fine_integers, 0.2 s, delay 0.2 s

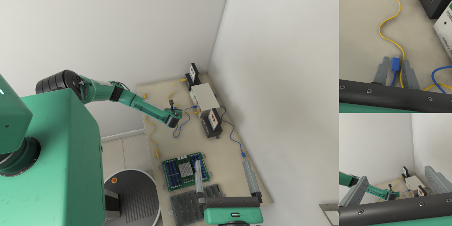R 473 -110 594, 25 96 -7, 97 -25 0, 110. L 519 426 36, 28 73 -62, 93 -36 1, 26. Base. Camera 317 -176 1019, 14 50 -85, 96 -26 0
47276,-11023,59449,-14544,-11263,-13577,11000,51908,42576,3560,-20208,-13985,-9849,2576,0,0,0

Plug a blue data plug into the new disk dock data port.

47164,-11040,59484,-14526,-11272,-13593,11000,52322,43523,1475,-19921,-14261,-9744,2576,6,-2,-1
